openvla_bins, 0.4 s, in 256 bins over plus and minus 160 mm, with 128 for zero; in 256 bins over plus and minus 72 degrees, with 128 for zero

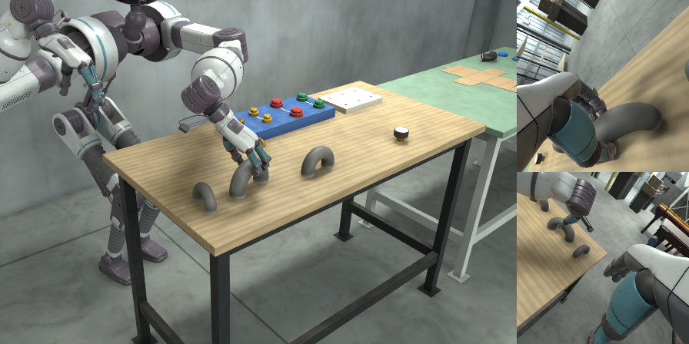R -486 -210 1422, -2 88 48, 84 28 -47, 119, tips 21 -14 152, 30 130 154, 6 130 155. L -26 -21 1518, 22 64 73, -81 -30 51, 43, tips 21 -27 153, 33 -90 155, 9 -91 154. Base. Camera 1640, 2 -88 -48

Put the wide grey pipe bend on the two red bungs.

128 128 128 128 128 128 255 128 128 128 128 128 128 128 128 128 129 112 123 128 130 129 55 129 117 124 128 135 126 128 135 126 128 128 128
